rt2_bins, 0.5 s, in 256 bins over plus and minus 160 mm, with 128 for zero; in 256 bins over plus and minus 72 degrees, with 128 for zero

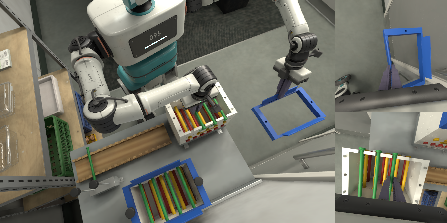R 409 11 218, -1 0 -100, -20 -98 0, 10. L 567 399 178, 33 -7 -94, 92 -19 34, 5. Base. Camera 589 -220 912, -33 18 -93, 56 82 -4

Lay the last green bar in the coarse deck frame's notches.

0 128 128 134 128 128 128 204 128 128 128 128 128 128 255 128 128 128
